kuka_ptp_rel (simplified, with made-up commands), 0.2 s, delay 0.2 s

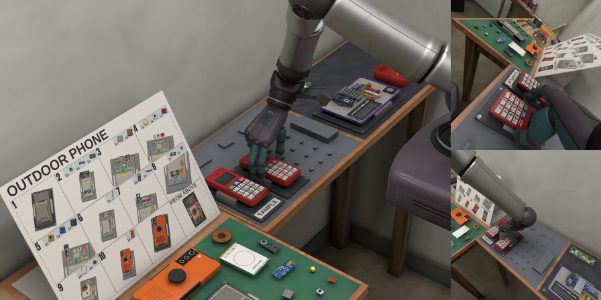R joints -21 62 -36 99 -98 -70 27, 483 62 35, -1 0 -100, 0 100 0, 55, tips 15 11 124, 23 81 125, 7 81 125, -10 43 56, -22 42 51. Torso joints 758. Base. Camera -335 1189 1071, 52 -62 -58, -78 -63 -2

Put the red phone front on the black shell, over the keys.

GRIP(59.7)
SET_thumb({thumb_x -1.0, thumb_y -11.6, thumb_z 0.1})
SET_index({index_x 0.1, index_y 7.2, index_z 0.1})
SET_middle({middle_x 0.0, middle_y 7.3, middle_z 0.2})
